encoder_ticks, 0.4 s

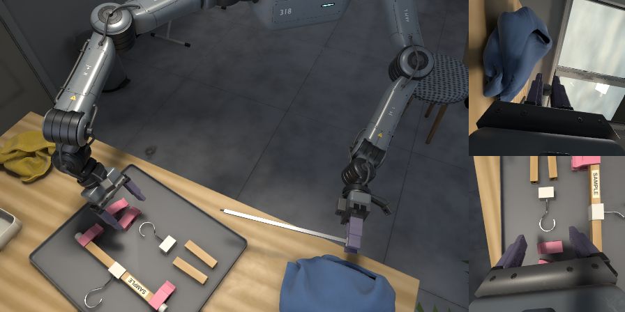R joints 91 71 -110 53 -60 38 -149, 509 -623 846, 32 37 -87, 75 -66 0, 85. L joints 61 2 -100 48 32 -16 -14, 747 -108 874, 87 -49 0, 1 1 100, 20. Torso joints 332. Camera 985 -420 1630, -59 11 -80, 23 97 -3
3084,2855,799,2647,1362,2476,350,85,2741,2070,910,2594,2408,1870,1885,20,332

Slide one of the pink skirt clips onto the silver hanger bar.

3049,2902,800,2654,1394,2489,339,85,2741,2069,912,2594,2408,1869,1887,0,332
